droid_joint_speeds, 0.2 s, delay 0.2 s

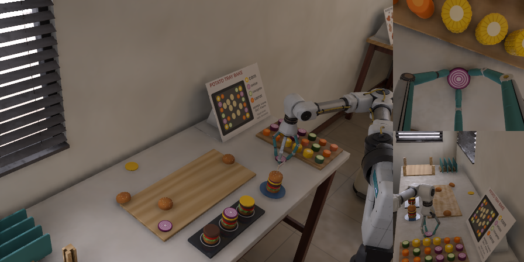R joints 81 100 -81 132 87 -84 -110, 374 -488 12, 0 0 -100, -79 61 0, 49, tips 0 -30 200, 27 16 199, -27 16 199. Torso joints 266. Base. Camera 436 1120 1113, 18 -82 -54, -96 -27 9

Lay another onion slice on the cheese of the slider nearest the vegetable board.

[0.04, 0.03, 0.08, 0.03, 0.08, -0.09, -0.01, 0.80, 0.000, 0.000, 0.000, 0.000, 0.000, 0.000, 0.000, 0.000, 0.000, 0.000, 0.000, 0.000, 0.00]
